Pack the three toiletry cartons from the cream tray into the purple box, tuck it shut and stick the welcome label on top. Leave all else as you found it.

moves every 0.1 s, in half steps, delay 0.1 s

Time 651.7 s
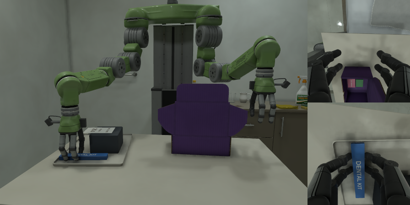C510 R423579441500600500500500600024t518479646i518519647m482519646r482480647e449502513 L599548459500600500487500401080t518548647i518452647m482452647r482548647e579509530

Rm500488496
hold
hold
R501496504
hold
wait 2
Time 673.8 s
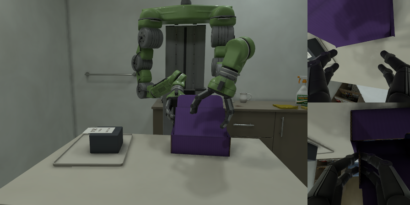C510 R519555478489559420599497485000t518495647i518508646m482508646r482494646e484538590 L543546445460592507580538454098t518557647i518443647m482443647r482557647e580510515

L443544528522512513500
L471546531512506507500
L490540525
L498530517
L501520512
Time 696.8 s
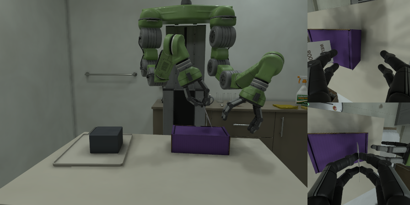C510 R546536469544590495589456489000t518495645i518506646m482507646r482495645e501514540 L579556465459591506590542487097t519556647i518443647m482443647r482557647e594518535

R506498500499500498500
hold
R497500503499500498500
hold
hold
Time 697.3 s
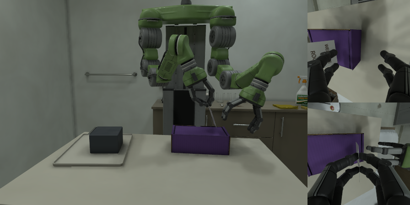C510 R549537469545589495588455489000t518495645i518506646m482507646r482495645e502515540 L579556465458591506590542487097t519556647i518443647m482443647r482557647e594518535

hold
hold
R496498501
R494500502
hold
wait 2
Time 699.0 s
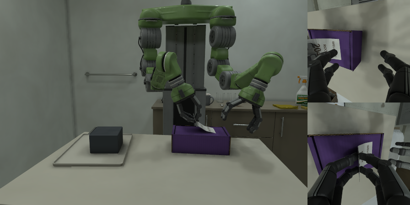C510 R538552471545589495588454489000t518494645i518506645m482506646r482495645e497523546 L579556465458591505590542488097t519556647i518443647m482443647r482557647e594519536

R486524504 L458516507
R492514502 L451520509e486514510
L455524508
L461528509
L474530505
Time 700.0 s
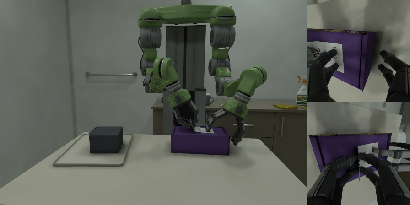C510 R535558471545589494588454489000t518494645i518506646m482506646r482495645e496525548 L565568467458591505590543489098t519556647i518442647m482442647r482557647e590527540

L499510504m500502500
Lt500501500m500503500
hold
Li500503501m500504501
R501498502t500506497i500490496m500489495r500510496 L499508502m500505501
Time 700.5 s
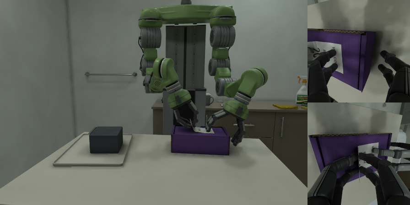C510 R535558471545589494588454489000t518494645i518506646m482506646r482495645e496525548 L565569467457590505589543489100t519557647i518441646m482441646r482557647e590528540

Rt500502499i500497499m500496498r500503499 L499510502i500504501
R502498501t500499500i500501500m500501500r500499500 L499514504m500506502
R504498501t500499500m500501500
Rt500498500i500502500m500502500r500498500 Li500505501m500507502
Rt500498500i500503500m500502500r500497500 Lm500508502
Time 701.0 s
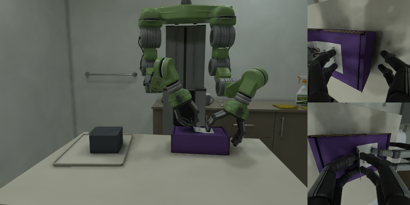C510 R535558471545589494588455489000t518492646i518507646m482508646r482494645e496525548 L565569467456590504589544489101t519557647i518441646m482440646r482557647e590528540

R500500500t500494500i500506500m500506500r500493500 Li500506501m500509502
R498500501t500486500i500512500m500512500r500485501
R496498501t500484500i500512500m500512500r500483501 Li500507501m500510502
R492498502t500487500r500484501
R490500503t500492500i500504501r500489501 Li500507501m500511502
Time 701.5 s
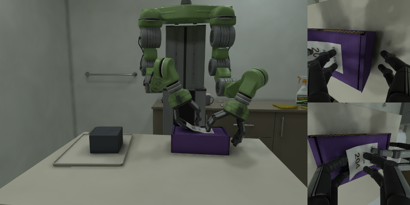C510 R535558471545589494588454489026t518477646i518519646m482519646r482479646e496525547 L565569467456590504589545489100t519557647i518441646m482440646r482557647e590528540

R486498502t500497500r500494500 Li500508501
R482498503t500502499i500497499m500496499r500503499 Lm500513502
R478498502t500509498i500490496m500489497r500510497 Li500509502m500514502
R480498503t500513497i500484494m500484494r500517495 Li500510502m500515502
R485500504m500487496 Lm500515502
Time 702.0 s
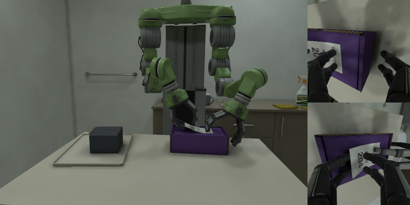C510 R531558471545589494588454489021t518478645i518515644m482515644r482482644e495525548 L564569467456590504589544489100t519557647i518441646m482440646r482557647e590528540

R486500502t500497502i500509503m500510503r500493503 Lm500515502
R492500500i500514505 Lm500515502
Rm500514504r500488504 Li500510502m500516502
Rm500506501r500495501
Rm500502501 Lm500517502
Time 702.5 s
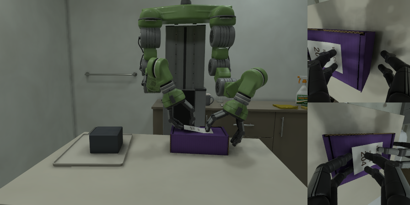C510 R529558472545589494588454489026t518478646i518520646m482521646r482479646e494525549 L564569467456590505589544489100t519557647i518442646m482440646r482557647e590528540

Li500511501m500517502
Rm500499500 Lm500518502
hold
Lm500518502
Rr500501500 Lm500518502
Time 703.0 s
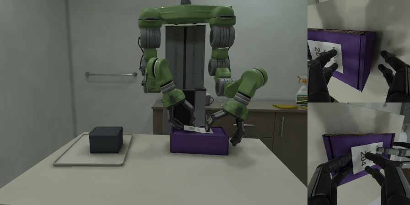C510 R529558472545589494588454489028t518478646i518522646m482522647r482477646e494525549 L564569467456590504589545489099t519557647i518443646m482441646r482557647e590528540

R504500499 Lm500519501
Li500511501
hold
L505514503m500519501
Lm500519501
hold
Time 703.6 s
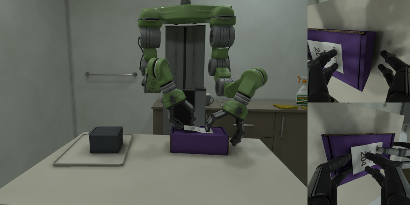C510 R529558472545589494588454489028t518478646i518522646m482522647r482478646e494525548 L564569467456589504589545489098t519557647i518443646m482442646r482557647e590528540

R494498502 Lm500520502
R482498503
R476488504500500506500t500501500
R474474505502500514500t500503500i500495499m500494499r500505499 Lm500520501
R490466503502500524500t500501500i500498500m500498500r500502500 L505504503m500521501
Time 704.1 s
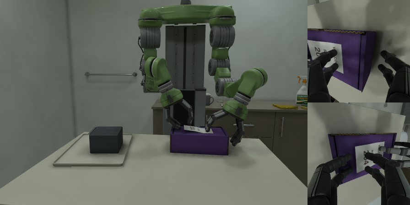C510 R527558472545589494589455489028t518478646i518522646m482522647r482478646e494524549 L564569467455589504589545488098t519557647i518443646m482442646r482557647e590528540

R520468499501500533500t500501500i500497500m500497500r500502500 L505488503
R546482496502500537500t500506499i500492498m500492498r500508498 L511466503502500491500i500508501
R561500494502502539500t500501500i500499500m500499500r500501500 L518444505499500490500i500500501m500512501
R557518495501502535500t500504499i500494498m500494498r500507498 L535430507497500482500i500493500m500494500
R541536499500500529500t500498501i500504501m500504501r500496501 L561430510496500470500i500492499m500484499
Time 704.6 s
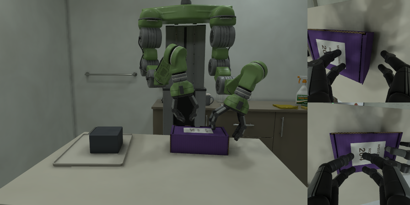C510 R532552471516599495598484488016t518483646i518515645m482515645r482485645e502516544 L566562467460591504591541489090t519557647i518452648m482461648r482557647e590525539

R525540499499500521500 L580434513496500462500i500494499m500484499
R511538501501500510500 L591442515495500460500i500496499
R501528502i500502501r500498501 L587450514496500464500
R499518502 L577458510497500468500
R499512502 L556470508499500475500m500499500
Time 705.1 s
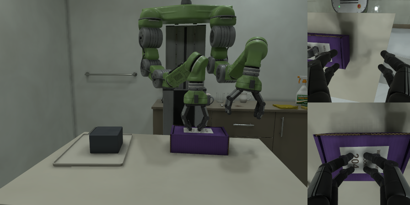C510 R538561471499600496599500488021t518481647i518518646m482518646r482481646e508517542 L588546470489599500599511488098t519557647i518443647m482444647r482557647e591510543

L526488503
hold
hold
Ri500502501
L499498502
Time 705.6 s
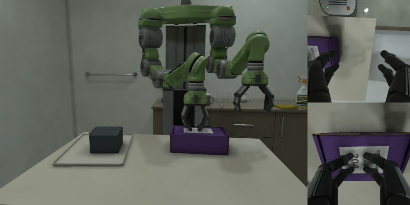C510 R538561470499600496599500488021t518481646i518518646m482518646r482481646e508517541 L595542471500600500599500488098t519557647i518443647m482444647r482557647e591506543

Rm500501501
hold
Rm500502501
L500500500
Ri500503502 L498500499
L498500499
R497512503500500500500
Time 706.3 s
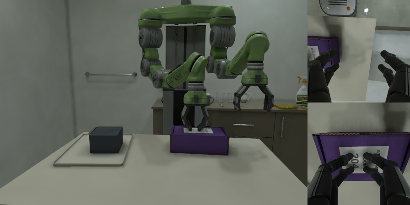C510 R538561470499600496599500488021t518481646i518518646m482518646r482481646e508517542 L595542471500600500599500488098t519557647i518443647m482444647r482557647e591506543

hold
Rm500503501
R497510503t501497501i500507501m500506501r500497501
R497494503t501491501i500514501m500513501r500490501
R497476503t500483500i500522500m500520500r500482500
R491454505t500484499i500519499m500518499r500483499
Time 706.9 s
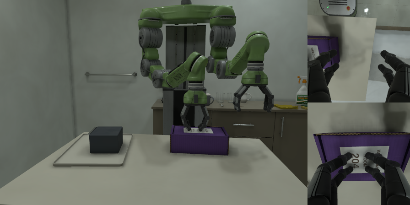C510 R538560470499600496599500488035t519475647i518526647m482526647r482475647e508517542 L595542471500600500599500488098t519557647i518443647m482444647r482557647e591506543

R480442510t499492499i500507499m500508499r500491499
R455446518502500499500t500499500i500499500m500501500r500498500
R432460523m500497500e471470522 Le499502498
R416472525
R410482527504500499500
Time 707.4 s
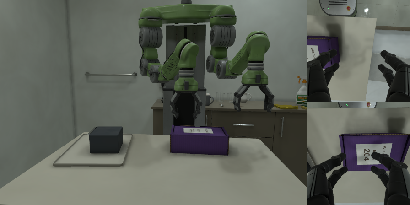C510 R526547474500600496599500488056t519464647i518536647m482536647r482464647e504511545 L595542471500600500599500488098t519557647i518443647m482444647r482557647e591506543

R410488529
R412486528502500501500
R412484528502500501500
R412484528504500501500e474492518
R422488525e478498512
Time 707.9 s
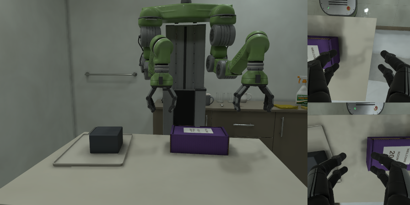C510 R505544480500600498599499488055t519465647i518536647m482536647r482464647e495507553 L595542471500600500599500488098t519557647i518443647m482444647r482557647e591506543

R437492519
R464494512502500501500
R487498506
hold
hold
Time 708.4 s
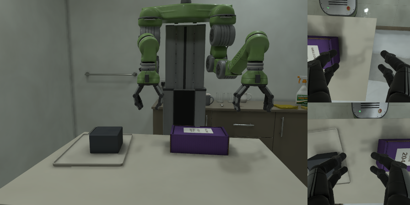C510 R491542484500600500599500488055t519465647i518536647m482536647r482464647e491506556 L595542471500600500599500488098t519557647i518443647m482444647r482557647e591506543

hold
hold
hold
hold
hold
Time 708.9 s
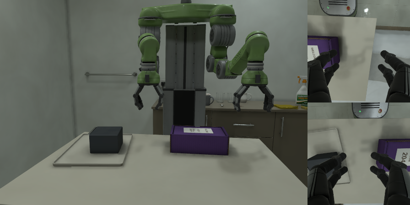C510 R491542484500600500599500488055t519465647i518536647m482536647r482464647e491506556 L595542471500600500599500488098t519557647i518443647m482444647r482557647e591506543

hold
hold
hold
hold
hold
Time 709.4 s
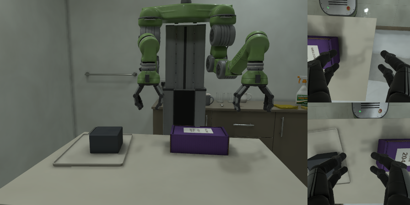C510 R491542484500600500599500488055t519465647i518536647m482536647r482464647e491506556 L595542471500600500599500488098t519557647i518443647m482444647r482557647e591506543

done
